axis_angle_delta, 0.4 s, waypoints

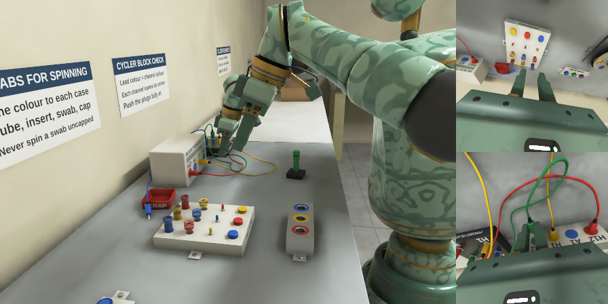R 603 -16 59, 27 2 -96, -10 100 0, 12. L 418 374 221, 40 5 -92, -10 99 1, 25. Base. Camera 246 925 397, 32 -89 -32, -94 -32 -5

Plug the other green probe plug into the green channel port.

right position: 1.6 0.2 -1.3; rotation: -0.05 -0.99 -0.16 0.4; gripper: 0.0
left position: 0.0 0.0 0.0
base: 0.0 0.0 0.0
